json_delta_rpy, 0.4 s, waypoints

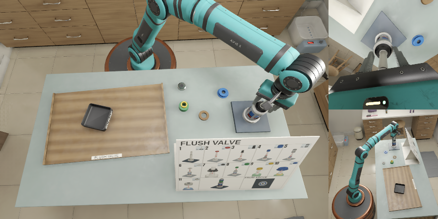R 869 96 1016, 1 0 -100, -94 -33 0, 54. Base. Camera 868 -363 1688, -31 20 -93, 60 80 -3

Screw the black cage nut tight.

{"arm": {"position": {"x": 0.0, "y": -0.1, "z": 0.3}, "rotation": {"roll": 0.2, "pitch": 0.6, "yaw": 60.6}}, "base": {"forward": 0.0, "left": -0.1, "turn_left": 0.0}}
